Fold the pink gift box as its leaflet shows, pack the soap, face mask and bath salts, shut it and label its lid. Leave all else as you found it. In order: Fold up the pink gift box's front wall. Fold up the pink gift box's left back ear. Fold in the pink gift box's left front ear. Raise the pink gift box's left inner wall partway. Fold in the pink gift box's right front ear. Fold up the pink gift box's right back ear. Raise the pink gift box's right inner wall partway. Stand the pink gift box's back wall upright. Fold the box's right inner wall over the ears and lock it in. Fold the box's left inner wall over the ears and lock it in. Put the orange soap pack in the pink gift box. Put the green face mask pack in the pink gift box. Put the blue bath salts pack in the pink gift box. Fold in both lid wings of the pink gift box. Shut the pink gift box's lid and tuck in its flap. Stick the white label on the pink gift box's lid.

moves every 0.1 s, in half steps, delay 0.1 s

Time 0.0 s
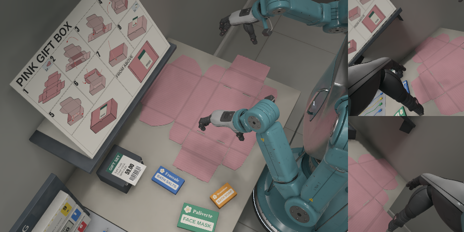C562 R540792477500600500408500540096t515488623i521606624m504606625e622782485 L522791386500600500592500460096t515512623i521394624m504394625e575786327

hold
B496503498
B486511491
B474520484
B464527479
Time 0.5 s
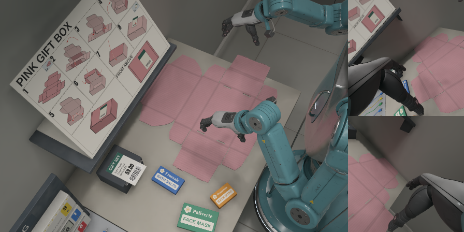C562 R544792474500600500409500541096t515488623i521606624m504606625e624782482 L524791384500600499591500458096t515512623i521394624m504394625e576786325

B461530477
B464528478
B472521483
B485511490
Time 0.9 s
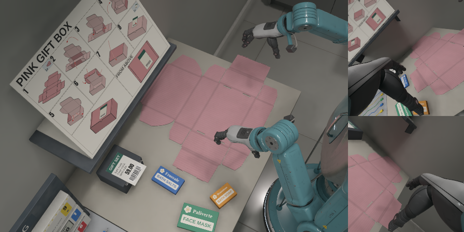C562 R559791460500600500412500547096t515488623i521606624m504606625e640782464 L534791371500600500588500452096t515512623i521394624m504394625e581786310

hold
hold
hold
hold
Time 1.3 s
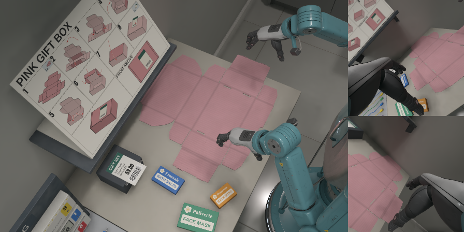C562 R561792460500600500413500548096t515488623i521606624m504606625e643782459 L534791371500600499587500451096t515512623i521394624m504394625e582786307

hold
hold
hold
R500504500 L500504500
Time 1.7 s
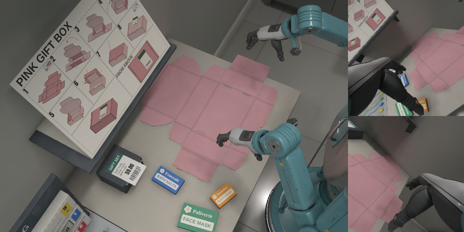C562 R561792459500600500413500548096t515488623i521606624m504606625e643782459 L535791371500600500587500451096t515512623i521394624m504394625e582786307

R500512500e498516494 L500512500e502514502
R500526500e496532492 L500526500e502528506
R500540500e496546490 L498538500e506542508
R500548500e498550490 L498552502498500498500e510546508
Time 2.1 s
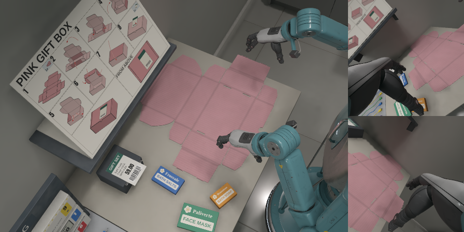C562 R561796459500600500413500548096t515488623i521606624m504606625e643785458 L535795370500600500587500451096t515512623i521394624m504394625e583789307

R500554500e502550490 L498562502e510546502
R500548500500500500500e498548494 L498558500498500498500e506544500
R500546500e496548496 L498556500498500496500e502544500
R500544500e496548496 L498554500e498544502
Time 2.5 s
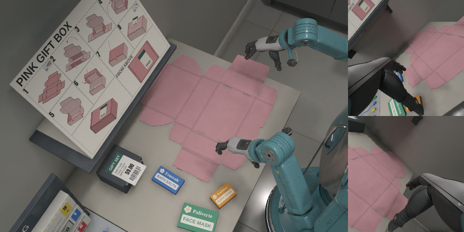C562 R561807459500600500413500548096t515488623i521606624m504606625e644796456 L534807371502600498587498451096t515512623i521394624m504394625e584799308

R500544500e494548496 L498552502498500496500e496544502
R500542500e494546496 L500550502e496542502
R500540500e494546498 L500550502498500496500e498542502
R500542500e496546496 L498554500498500496500e498542500
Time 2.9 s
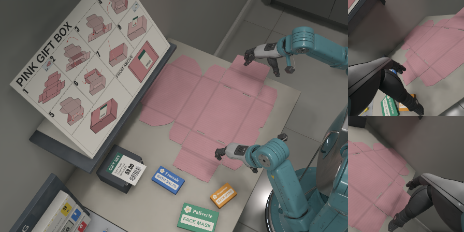C562 R561816459500600500412500548096t515488623i521606624m504606625e643806455 L534819371504600497587495451096t515512623i521394624m504394625e584808309

R500540500e494546496 L498552500498500496500e498542502
R500540500e494546496 L498552500e498542502
R500540500e494548496 L498552500498500496500e498544502
R500538500e492548494 L500552500496500496500e494544504
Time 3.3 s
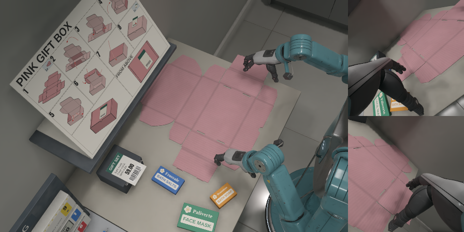C562 R561825459500600500412500548096t515488623i521606624m504606625e642816455 L534830371507600496587492451096t515512623i521394624m504394625e584817309

R500528500e486546495 L500540502e490544508
R500516500e486532493 L500524502e492530506
Re492514494
hold
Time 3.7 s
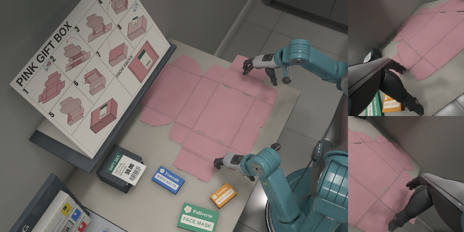C562 R561830459500600500412500548096t515488623i521606624m504606625e640826453 L534837371509599494587490451096t515512623i521394624m504394625e582826310

hold
hold
hold
hold
R500500500 Li499500500m500513500
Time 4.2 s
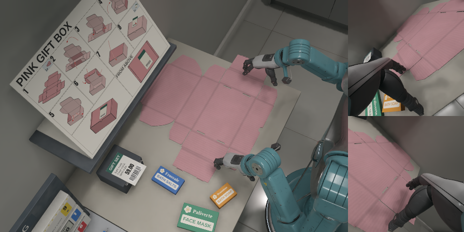C562 R561830459500600500412500548096t515488623i521606624m504606625e640826453 L534837371509599494587490451096t515512623i521394624m504394625e582826310

Li496500500m500539491
Li495500500m501557468
Li495500500m502548453
Lm502525459
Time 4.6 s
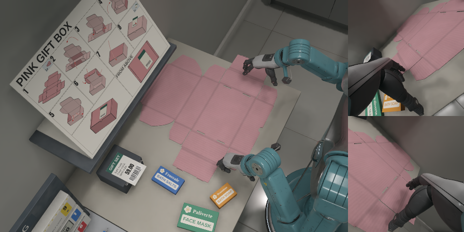C562 R561830459500600500412500548096t515488623i521606624m504606625e640826453 L534837371509599494587490451078t515512623i517394624m505442607e582826310

hold
Lm500501492
hold
Lm500500499
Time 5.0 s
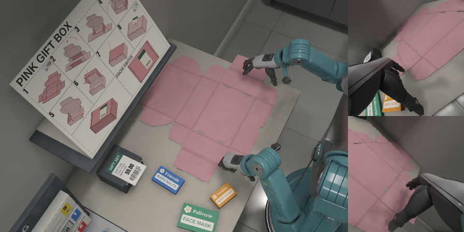C562 R561830459500600500412500548096t515488623i521606624m504606625e640826453 L534837371509599494587490451072t515512623i515395624m506456575e582826310

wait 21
R465502483500474500500t500503501i500497501m500496500 L506492546500504502500t500496501i500508501
R429504465500450500500t500506502i500496501m500498500 L512486595502510504500t500493502i500511502
R413506461500440500500t500502501i500498501e446474548 L516486617504514506500t500489501i500515499e447502576
R416504459500438502500t500505501i500495500m500495500e444468552 L522492615504516508500t500487500i500513493e434492556
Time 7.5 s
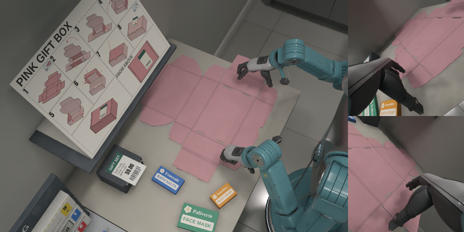C562 R554830456501600500405501532096t515490624i521603625m504604625e635824455 L535836381507600495585491449065t515509624i515402625m506456575e579827318

R420502457500436502500t500504500i500494500 L530502611504520512500t500489497i500513487e438488546
R418500455498436502500t500505500m500495500 L538508604505526514500t500491493i501511484e457490538
R418500455498436502500i500496500m500495500e427456529 L559504578507536516500t500490486i500503492e483496515
R420500455500440502500m500495500e427444537 L574494547509540520500t500490485i500503495
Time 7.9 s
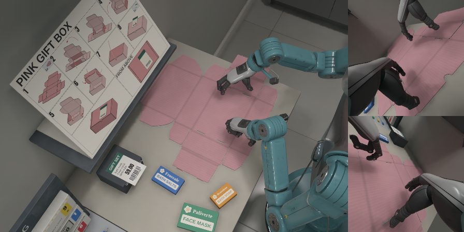C562 R537831446500600500401501487088t515495624i521596625m504599625e621818463 L540836404498600496577499436041t515494622i516420613m506456575e567825329

R433500463500450502500e435446532 L567484517509534516500t499495491i500502498
R449500472498462502500t500500499e449456520 L546480498506522510500t500497495i500501499
R473500485498478500500t500501500i500498500m500499500e472474511 L524488495502510504500t500497500i501503499m500500499
R490500496t500507501i500495500m500497500e492490504 L508496498t501498498i500500499m500500499
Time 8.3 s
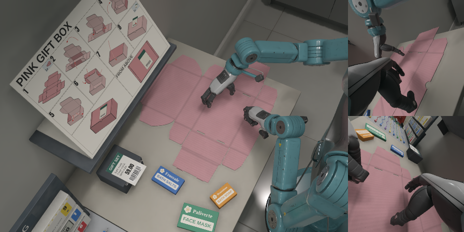C562 R523831438500600500412500452083t515497624i521594625m504595625e608807469 L553833410485599503560511421031t515486609i516423608m506456575e567826328

Rt500502500i500499500m500499500 Lt500497499i500502499
R500500500i500502500m500501500 Lt501499498i500499500m500500501
Lt500500499m500500501
Rm500501500
hold
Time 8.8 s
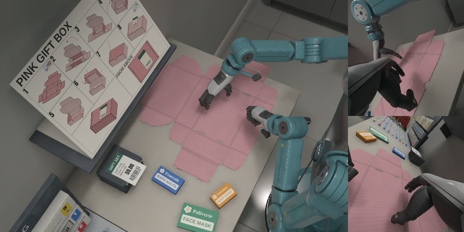C562 R521831438500600500414500449080t515500625i521594625m504594625e606806469 L554832410485599503559511420028t516483607i516423608m506456575e568826327

R500502502
hold
hold
hold
R500526498 L502522498
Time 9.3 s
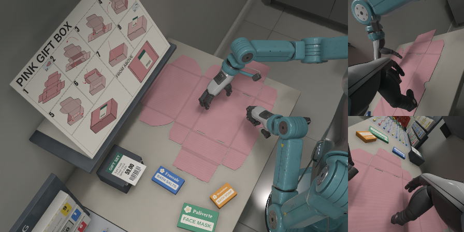C562 R521832438500600500414500449080t515499625i521594625m504594625e606806469 L554832410485599503559511420028t516483607i516423608m506456575e568826327

R502552498 L502544498
R504558498 L502544498
R502552500 L502530498
R500544500 L502516500
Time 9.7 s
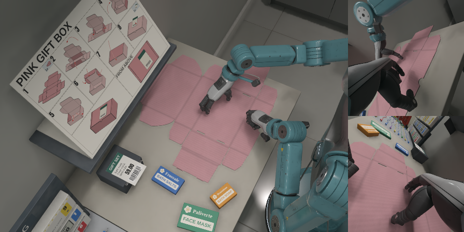C562 R522841438500600500414500449080t515499625i521594625m504594625e609808468 L554840410485599503559511420028t516483607i516423608m506456575e569826323

R500536498 L500506500
R504536500
Rm500504501
Rt500503501
Rt501504501m500506502
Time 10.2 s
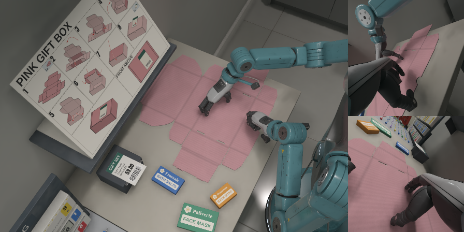C562 R521843437499600500414499449081t515497624i521594625m504591624e609809467 L555841410485599503559512420028t516483607i516423608m506456575e570826322

R506536504
Rt501505501m500507502
Rm500508502 L496500504
Rt500506501m500509502 L494500504
hold
Rt500507501m500510502 L496500502
Rt500507500m499511501
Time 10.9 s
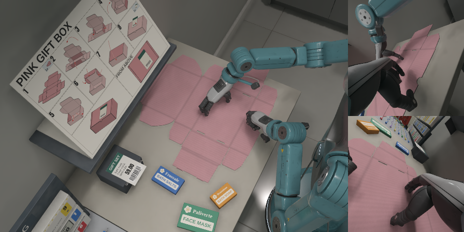C562 R521843437498600500414499449081t515497624i521594625m505591625e609809467 L554841410485599503559512420028t516483607i516423608m506456575e570826322

hold
Rt500508500m499512501 L496510502
R504538502 L494528504
R504540502m499512502 L494538504
Rt500508501 L494530504
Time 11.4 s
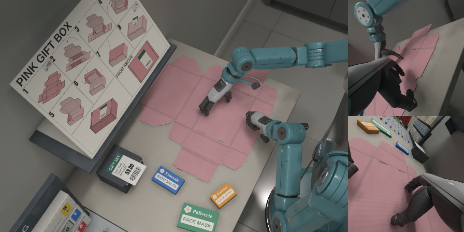C562 R521843438498600500414499449080t515498624i521594625m504593625e609809467 L554843410485599503559512420028t516483607i516423608m506456575e570826322

Rm499512502 L490518506
Rm499513501 L482510507
L478504509
L476504509
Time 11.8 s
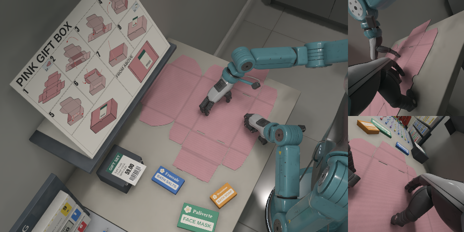C562 R521843438498600500414498449080t515498624i521594625m504593625e609809467 L553847411485599503559512420028t516483607i516423608m506456575e570826321

Rt500508502m499514501 L474502509498500496500
L478496509493500484500
L482490509487500475500t498497499
R506542500t502504501m500509500 L484486509483500471500t497496498e468490547
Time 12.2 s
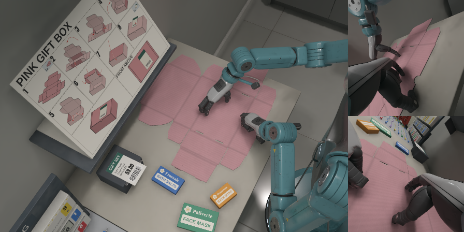C562 R521843438498600501414499449081t513501625i521594625m503599626e609809467 L550847412491600500559506420031t518486608i516423608m506456575e568825324

Rt502505500i500497500m501501500 L484486509481500467500t496495497e458484548
Rt502510500i500493501m501498500 L484486509481502465500t496494497e442476546
Rt502517500i500489501m501495500 L482484511481502465500t496493496e432468541
Rt502514501i500492501 L480484511479500465500t496496498i500501500e430462539
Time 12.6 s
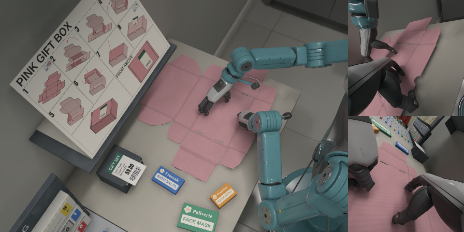C562 R521843438499600501414499449080t513501624i521592626m503598625e609809467 L550845412514598488557482420032t518486609i516423608m506456575e560822332

Rt502510501i500495500m501496500 L480486511483500471500t497496498i500503499m500500499e445466532
Rt502507501i500497500m501497500 L484492509493500484500t498494499i500505499m500500497e469480517
Rt502506501i500499500m501499500 Lt501500499i500499500m500500499
Rt502504500i501500500 L498500500t501501500m500500501
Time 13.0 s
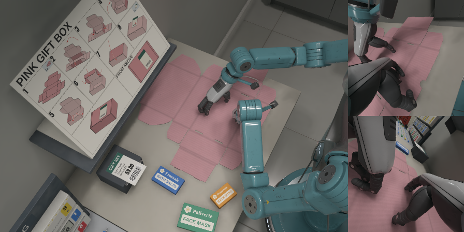C562 R520843437499600500414499449079t513500624i521591626m503597625e609809467 L548842413532592477552463423026t515482607i516425607m506456574e549816338

Rt502503500i501501500
Rt502502500 L502500498506500510500
Rt502502501i500502500 L512498490517500533500
Rm500499501 L521496485528500551500
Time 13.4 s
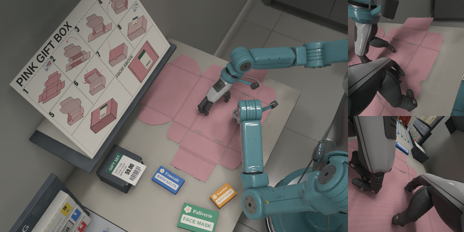C562 R520843438499600500414499449080t513500624i521591625m504597625e609809467 L548842413530593479553465422028t516483607i516423607m506456574e549817337

Rt502501501 L525496483532500557500
L523504487528502549500
L512524494519502533500
L502536500511500516500
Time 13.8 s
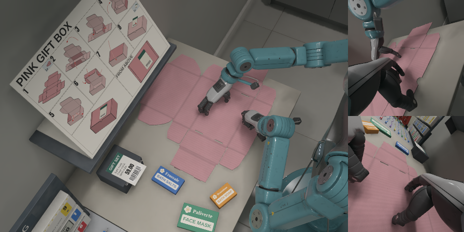C562 R520843437499600500414499449079t513500624i520591625m503597625e609809467 L552841410493600499558503419028t516483607i516423607m506456574e554820324

L496532502504500506500
Ri501503500 L490522504
L484512507
L478504509
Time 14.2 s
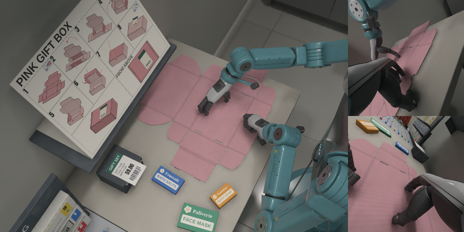C562 R520843437499600500414499449079t513500624i520591625m503597625e609809467 L552847410485599504557512419028t516483607i516423607m506456574e557821320

L476504511
L476502511498500496500
L478496509491500484500t498498499
L480492509485498475500e471488531
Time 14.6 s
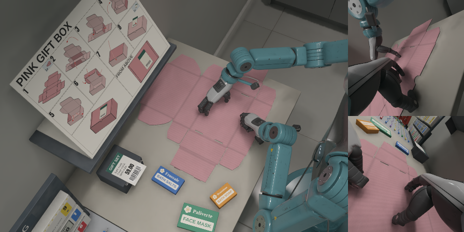C562 R521843437499600501414499449080t513500624i521592626m503597625e609809467 L549847412487599503557510419031t518486608i516423607m506456574e555820321

L482488509483498471500t496495498
L482486509481500467500t495494497
L480486511481500465500t494493496
L478486511481500465500t493493496
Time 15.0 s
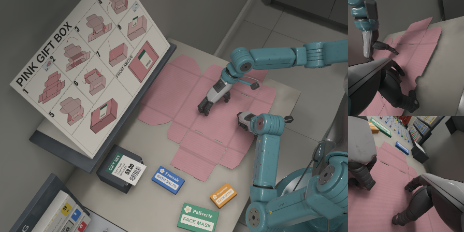C562 R520843437499600501414499449080t513500624i521593626m503597625e608809467 L549845412508599491558488419032t519487609i516423607m506456574e551818328

L477486513479500465500t493492495
L478488511483500471500t493492495
L480492509493500484500
Lt493492494
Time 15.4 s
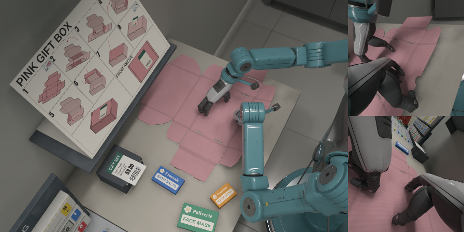C562 R520843437499600501414499449080t512500624i521593626m503597625e608809467 L548843412531593478552464422031t518486609i516423607m506456574e547815336

Lt493492494
Lt500500499
L500500502t504505502
Lt504506503
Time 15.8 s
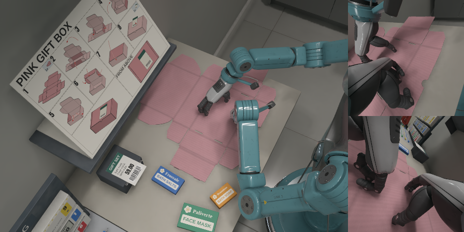C562 R520843437499600501414499449080t513499624i521593626m503597625e608809467 L546842413533592477551463423022t512477604i516423607m506456574e546815337

L502502500
Lt501502501
hold
hold
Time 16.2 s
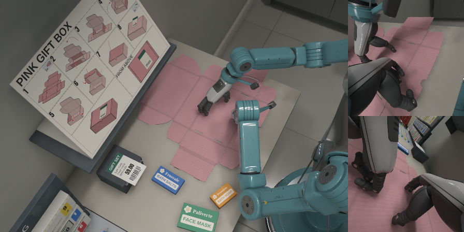C562 R520843437499600501414499449080t513499624i521593626m503597625e608809467 L547842413533592477551463422028t516483607i516423607m506456574e547815337

R510538502 L506500496509500518500
R510534502 L514500493523500537500
L520498489528500543500
L522498489528500543500
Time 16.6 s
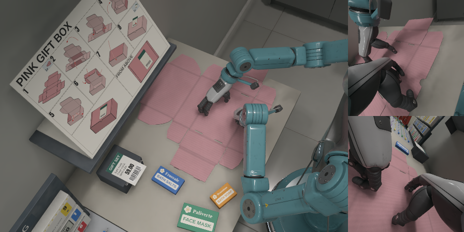C562 R520843437499600500414499449080t513500624i521593626m503597625e608809467 L548842412520597485555476420028t516483607i516423607m506456574e548817333

L522500489528500543500
L520504489527500539500
L512522492517500525500
L502540500
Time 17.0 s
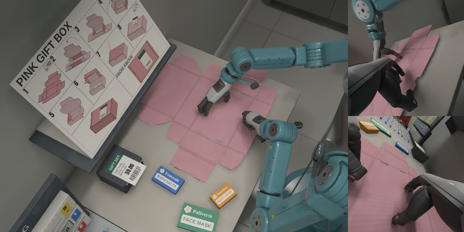C562 R520843437499600500414499449080t513500624i521593626m503597625e608809467 L552842410489599505557511419028t516483607i516423607m506456574e555820321

R510534502 L488532508e498498494
Rt502502500 L480510511502500500500e486494501
L473494513510500496500
Ri500499500 L472486511518500493500
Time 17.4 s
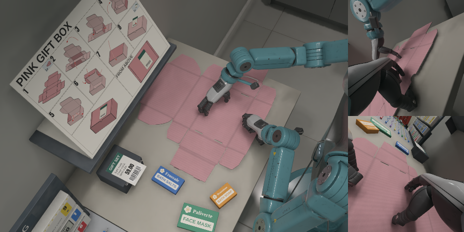C562 R520843437499600501414499449080t513500624i521593626m503597625e609809467 L551847411484598508557516419028t516483607i516423607m506456574e555820318

Rt502501501 L468466507514496495500
Ri500499500 L460450506506492498500t497497499
L444446508t496495498
L428452507
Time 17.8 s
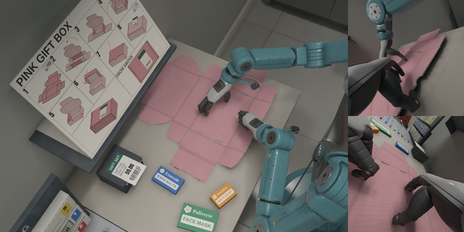C562 R521843437499600501414499449080t512500624i521593625m503598625e609809467 L547840412488598517559520422033t522487608i516423607m506456574e553818316

L410468509500502502500t493493498
Rt503502500i500499500m502497500 L398492506498502502500t490493498
Rt503503500i500498500m502496500 L402514502498502502500t489495498e461468482
L424514505500504500500t491496498
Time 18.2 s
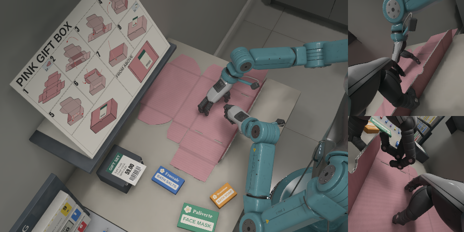C562 R520843437499600501414500449080t513500624i521592625m503597625e608809467 L532833413489598516559520422028t520483607i516423607m506456574e544813317

Rt502504501m501498501 L438518504500506500500t492497498
Rt502502501i500499501 L448516500500510500500t494499499
Ri500500501 L460486492500524502500t497500500
Rt502501500 L467458485500538500500t499501500
